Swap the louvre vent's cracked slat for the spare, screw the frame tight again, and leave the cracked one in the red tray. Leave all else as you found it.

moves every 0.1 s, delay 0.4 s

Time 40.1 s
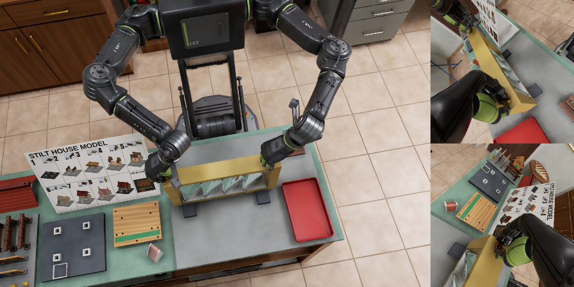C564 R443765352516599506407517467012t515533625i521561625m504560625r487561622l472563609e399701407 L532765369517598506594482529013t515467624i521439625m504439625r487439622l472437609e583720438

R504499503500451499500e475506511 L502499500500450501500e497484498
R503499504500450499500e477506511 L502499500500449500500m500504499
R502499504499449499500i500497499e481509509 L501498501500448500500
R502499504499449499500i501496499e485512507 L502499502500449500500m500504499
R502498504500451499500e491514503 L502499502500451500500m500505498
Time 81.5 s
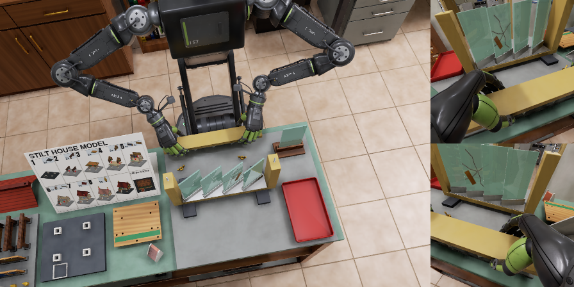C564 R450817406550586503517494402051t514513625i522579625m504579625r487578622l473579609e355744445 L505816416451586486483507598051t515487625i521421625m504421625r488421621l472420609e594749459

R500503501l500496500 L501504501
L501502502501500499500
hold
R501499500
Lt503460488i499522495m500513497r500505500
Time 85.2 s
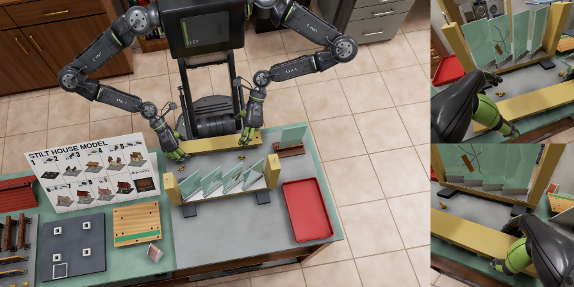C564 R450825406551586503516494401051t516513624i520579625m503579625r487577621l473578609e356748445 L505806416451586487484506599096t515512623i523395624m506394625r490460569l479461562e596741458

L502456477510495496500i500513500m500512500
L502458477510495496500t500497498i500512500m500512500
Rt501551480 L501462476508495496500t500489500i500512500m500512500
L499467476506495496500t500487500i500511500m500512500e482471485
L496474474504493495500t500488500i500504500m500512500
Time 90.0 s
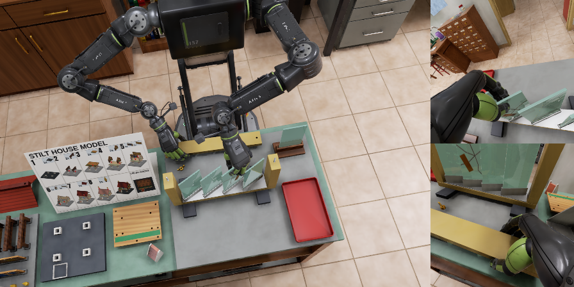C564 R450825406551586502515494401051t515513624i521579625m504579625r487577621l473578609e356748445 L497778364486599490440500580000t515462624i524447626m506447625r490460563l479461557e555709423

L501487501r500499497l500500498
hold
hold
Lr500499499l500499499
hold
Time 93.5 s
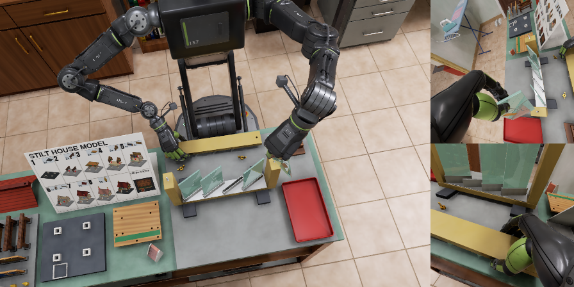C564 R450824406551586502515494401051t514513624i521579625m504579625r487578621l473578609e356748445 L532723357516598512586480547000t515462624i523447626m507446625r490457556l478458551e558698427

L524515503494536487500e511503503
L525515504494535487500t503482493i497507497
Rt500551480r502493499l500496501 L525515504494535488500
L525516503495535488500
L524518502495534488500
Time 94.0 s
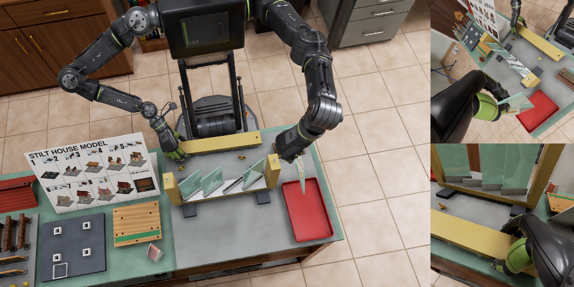C564 R450824406551586502515494401051t514513624i521579625m504579625r487578621l473578609e356748445 L545731356537592485591461486000t515462624i525448626m507446625r490457556l478458551e558699426

Rl501498500 L522521502494531489500
L519526501494527490500e525512513
L515531499494523491500e521513512
L511537498493517493500e518517509
L507543497493513495500
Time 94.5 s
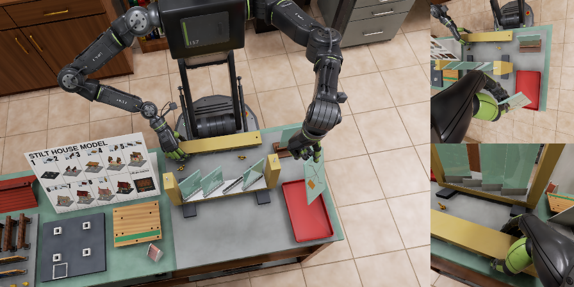C564 R450824406551586502515494401051t514513624i521579625m504579625r488578622l472578610e356748445 L558740355536580451555440442000t515462624i524447626m507446625r490457556l478458551e572705432

L505547496492510496500
L503550495492507496500
L502551495492506496500
L501551496492507497500e504525503
L502551496492507497500e503523504
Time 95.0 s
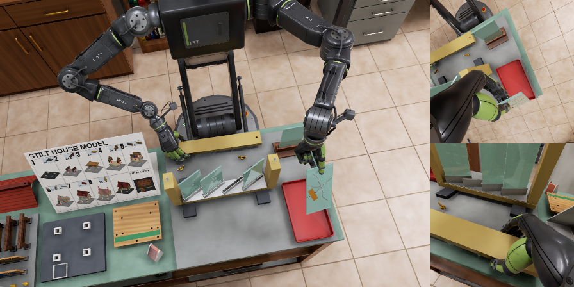C564 R450824406551586502515494401051t514513624i521579625m504579625r488578622l472579609e356748445 L564761352525568431523427436000t515462624i524447626m507446625r490457556l478458551e582715438

L502548496492506497500e500522502
L501529498
Rt501551480i500473494r500493499 L500507500498501500500
L500498501
L500498501499500500500
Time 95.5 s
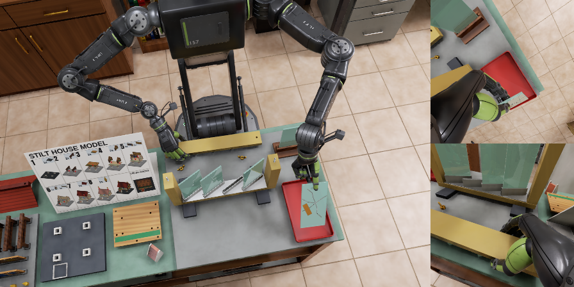C564 R450824406551586502515494401051t514513624i521579625m504579625r488578622l472579609e356748445 L565790348520556419510417445001t515462624i524447626m507447625r490457556l478458551e584729440

L500498501
hold
L500500502
L501507503
L501515505
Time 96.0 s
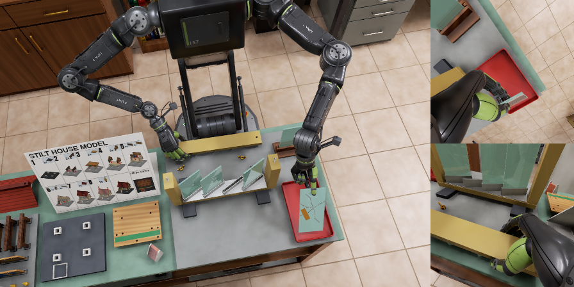C564 R450824406551586502515494401051t514513624i521579625m504579625r488578622l472579609e356748445 L565794348518553417508415447001t515462624i524447626m507447625r490457556l478458551e584730440

L500518507
L499519508
L499519510
L499520512501499500500
L499519512504499501500
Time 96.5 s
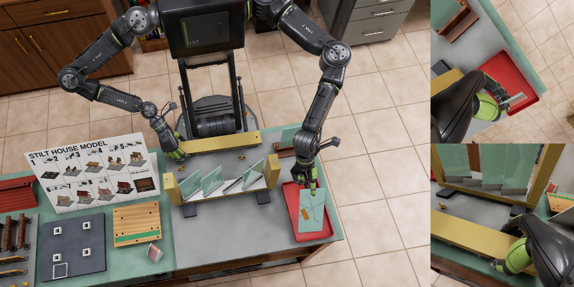C564 R450824406551586502515494401051t514513624i521579625m504579625r488578622l472579609e356748445 L565799349519553417509415447001t515462624i524447626m507447625r490457556l478458551e584733440

Rt502551480m500485496 L498519512508500501500
L499518510512500502500
L499517508514500503500
L499514506516500503500
L500511504518500502500t503485494i498511496m498510495
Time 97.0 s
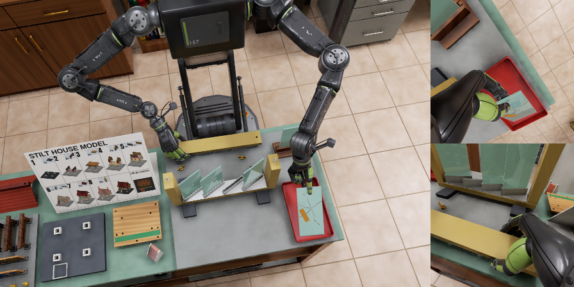C564 R450824406551586502515494401051t514513624i521579625m504579625r488578622l472579609e356748445 L565811354519557420510418444000t515461624i524447626m507446626r490457556l478458551e583737441

L500509504518500502500
L499506504517500503500
L499503503511500502500
Lt502483494m500509495
hold
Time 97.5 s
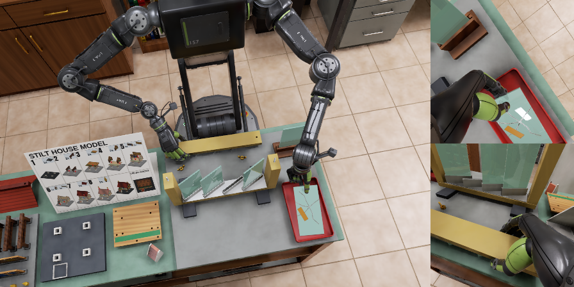C564 R450824406551586502515494401051t514513624i521580625m504580625r488578622l472579609e356748445 L564820358516578439512438423002t516461624i525442627m506445626r490457556l478458551e572741433

hold
Lt501487496i497513496m499507496
Lt500496499i499504499m500503499
Lt500501500i500499500m500499500
L500498502t500503500i499497500m500497500
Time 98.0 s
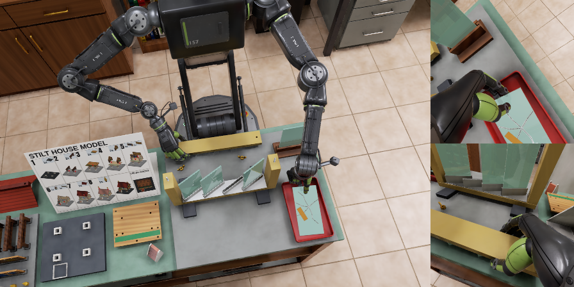C564 R450824406551586502515494401051t514513624i521580625m504580625r488578622l472579609e356748445 L564821358514585448514447416005t517463624i526440628m506445627r490457556l478458551e567742430

L500497502t500505500i499496499m500495499
L500497502t499512500i499488499m500488498r500502504l501502503
L500496503t499510500i498493498m500489497r500501504l501503505
L500494505t499504500i498499498m500492497r500502507l501502506
L500490508i499504499r500501504l500501504
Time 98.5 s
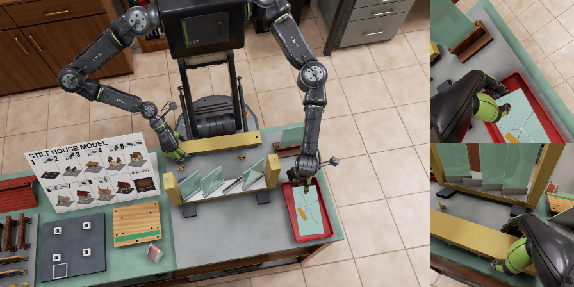C564 R450824406551586503515494401051t514513624i521580625m504580625r488578622l472579609e356748445 L564822359514585450514448416013t516466624i526436628m506440627r490457556l478458551e566742430

L500482509i499504499r499500503l500500504
L502467506i499504499m500502500r500500502l500500502e515480504
L505454503500499501500i500502500m500504501r500500502l500500502e515474504
L507449501501495501500r500500502e509475500
L506448500503490502500m500503501r500500502e502477499
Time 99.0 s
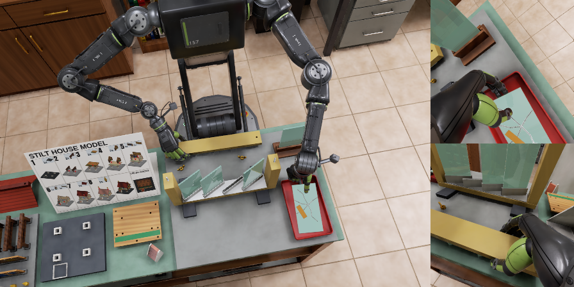C564 R450824406551586502515494401051t514513624i521580625m504580625r488578622l472579609e356748445 L564817361514585450514448416028t515473624i524432625m506429624r490459563l479461558e572740432

Rt503551480 L504447498504482504500e495478495
L503448497505475505500e488480491
Re501500499 L502450497505471506500i500499500e484481488
L502452498505469506500e482479488
L500459502505467507500
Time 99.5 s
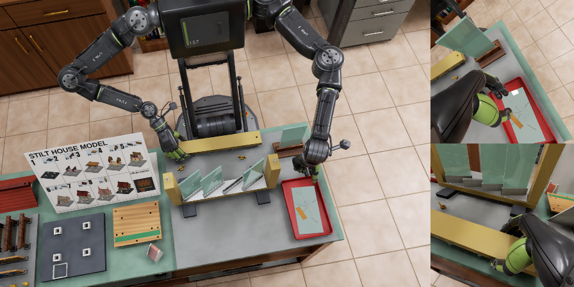C564 R450825406551586502515494401051t515513624i521580625m504580625r488578622l472579609e356748445 L567790361519587455529451417024t515473624i524434625m506433625r490459566l478461560e576726433

L499465507505466508500
L498475513504466509500
L496483518504465510500
L494491523503464510500
L493497527502463511500e543508535
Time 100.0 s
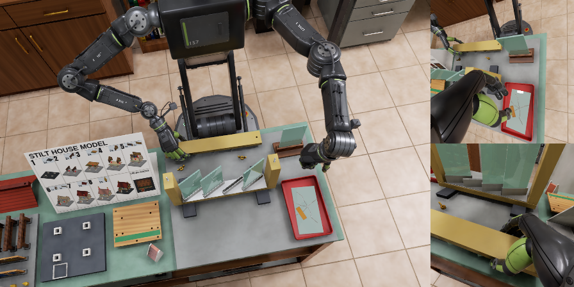C564 R450824406551586503515494401051t515513624i521580625m504580625r488578622l472579609e356748445 L567767362527594479576466445025t515473624i524433625m506434625r490459566l478461560e571717429

L493500529502463511500e542508542
L492501530502462511500e539509545
L492502530502462511500e534508549
L493503529502462511500
L494505527501462510500
